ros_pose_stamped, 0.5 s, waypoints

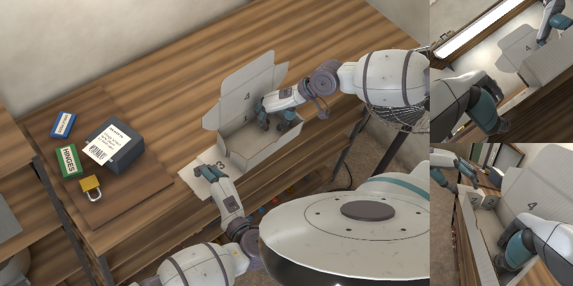R 523 -479 884, -1 0 -100, 78 63 -1, 20, tips 22 38 154, 30 78 155, 6 79 154. L 509 -197 874, 77 -9 -63, -62 16 -77, 52, tips 21 -22 153, 30 -94 155, 6 -94 155. Base. Camera 26 310 2158, 37 -40 -84, -68 -74 5
right_pose: {position: {x: 0.5230, y: -0.4794, z: 0.8837}, orientation: {x: -0.432, y: -0.902, z: 0.002, w: 0.002}}
right_gripper: {position: 0.0200}
right_thumb: {thumb_x: 0.0215, thumb_y: 0.0382, thumb_z: 0.1539}
right_index: {index_x: 0.0302, index_y: 0.0784, index_z: 0.1549}
right_middle: {middle_x: 0.0056, middle_y: 0.0788, middle_z: 0.1544}
left_pose: {position: {x: 0.5088, y: -0.1967, z: 0.8740}, orientation: {x: -0.572, y: 0.700, z: -0.307, w: 0.298}}
left_gripper: {position: 0.0521}
left_thumb: {thumb_x: 0.0211, thumb_y: -0.0216, thumb_z: 0.1532}
left_index: {index_x: 0.0297, index_y: -0.0942, index_z: 0.1547}
left_middle: {middle_x: 0.0058, middle_y: -0.0940, middle_z: 0.1547}
base: {forward: 0.0000, left: 0.0000, turn_left: 0.000}

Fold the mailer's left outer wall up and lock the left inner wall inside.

right_pose: {position: {x: 0.5223, y: -0.4796, z: 0.8764}, orientation: {x: -0.433, y: -0.901, z: 0.001, w: 0.001}}
right_gripper: {position: 0.0192}
right_thumb: {thumb_x: 0.0204, thumb_y: 0.0400, thumb_z: 0.1535}
right_index: {index_x: 0.0296, index_y: 0.0788, index_z: 0.1548}
right_middle: {middle_x: 0.0053, middle_y: 0.0786, middle_z: 0.1545}
left_pose: {position: {x: 0.5107, y: -0.2028, z: 0.9403}, orientation: {x: -0.572, y: 0.700, z: -0.307, w: 0.298}}
left_gripper: {position: 0.0520}
left_thumb: {thumb_x: 0.0213, thumb_y: -0.0220, thumb_z: 0.1532}
left_index: {index_x: 0.0297, index_y: -0.0931, index_z: 0.1547}
left_middle: {middle_x: 0.0058, middle_y: -0.0933, middle_z: 0.1547}
base: {forward: -0.0001, left: 0.0001, turn_left: 0.000}
